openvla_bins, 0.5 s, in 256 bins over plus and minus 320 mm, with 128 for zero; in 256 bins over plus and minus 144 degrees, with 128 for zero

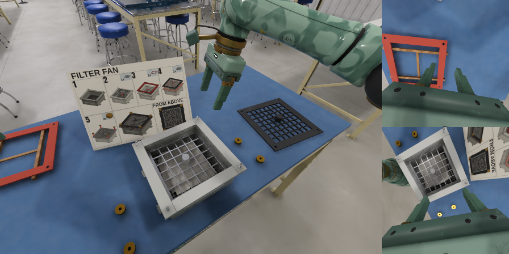R 55 -87 463, -23 73 65, -31 -69 66, 82. L -549 46 467, 5 70 71, 30 66 -68, 47. Base. Head 0 46. Camera 552, 0 -69 -72

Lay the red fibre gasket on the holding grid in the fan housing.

138 124 123 128 121 122 189 103 141 126 128 123 126 110 128 128 128 128 128
